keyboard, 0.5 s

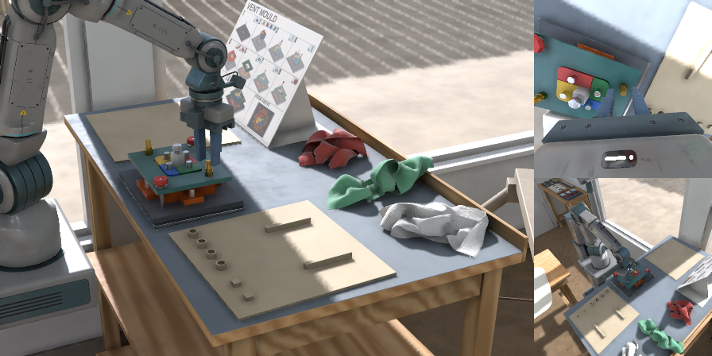R -123 712 1607, 0 100 -1, 76 0 -65, 30. Base. Camera 1674, 0 43 90, 100 0 0

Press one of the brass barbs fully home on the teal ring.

> f12
